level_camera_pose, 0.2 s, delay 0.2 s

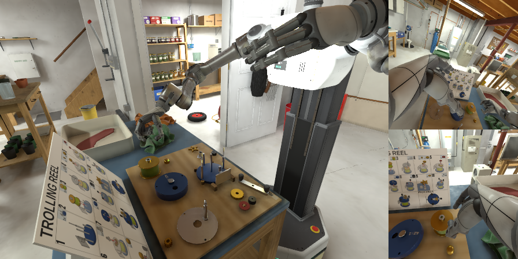R -198 360 674, 9 82 -57, -98 -2 -18, 20, tips 15 25 122, 17 75 124, 7 47 80, -11 43 72. L 146 30 412, -65 52 55, 69 11 72, 104, tips 9 10 133, 25 -112 135, 6 -113 135, -11 -113 131. Base. Camera 498, -2 43 90, 100 4 0
R450590419509582443402498482020t500500500i500500500m500500500r500500500 L537508353435552555569511572104t500500500i500500500m500500500r500500500 B500500500

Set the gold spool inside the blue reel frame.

R450594415509582443402498482015t500502500i500498500m500500501r500500499 L537508353434552555569511572104
